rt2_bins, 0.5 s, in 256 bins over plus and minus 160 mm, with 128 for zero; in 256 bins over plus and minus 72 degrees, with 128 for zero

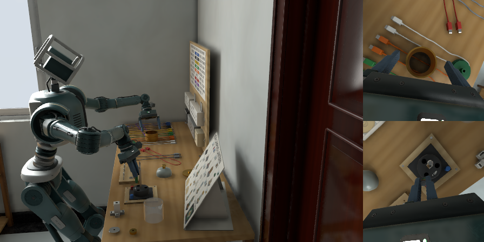R 404 -236 97, 30 -17 -94, -49 -87 0, 13. L 499 488 84, 17 -54 -83, -95 -30 0, 109. Base. Camera 440 -1783 805, 11 95 -29, 99 -12 -1

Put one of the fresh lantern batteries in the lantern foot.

0 133 120 125 128 128 127 236 128 128 128 128 128 128 1 128 128 128
